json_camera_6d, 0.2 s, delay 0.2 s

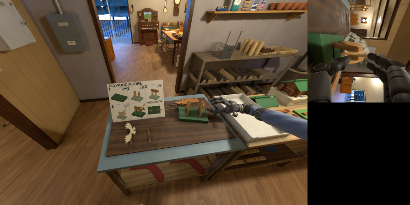R 430 25 821, -99 -9 9, 1 -75 -66, 48, tips 0 -36 177, 15 34 178, -15 34 178. Base. Head 9 41. Camera 700, -1 -75 -66
{"arm": {"position": [0.430, 0.025, 0.821], "rotation": [-0.122, 0.653, -0.748, 0.007, -0.753, -0.658], "gripper": 0.048, "thumb": [0.000, -0.036, 0.177], "index": [0.015, 0.034, 0.178], "middle": [-0.015, 0.034, 0.178]}, "base": [0.000, 0.000, 0.000], "head": [0.159, 0.713]}

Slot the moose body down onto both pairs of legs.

{"arm": {"position": [0.429, -0.014, 0.803], "rotation": [-0.090, 0.752, -0.653, -0.125, -0.659, -0.742], "gripper": 0.060, "thumb": [0.000, -0.042, 0.177], "index": [0.015, 0.041, 0.178], "middle": [-0.015, 0.041, 0.178]}, "base": [0.000, 0.000, 0.000], "head": [0.157, 0.713]}
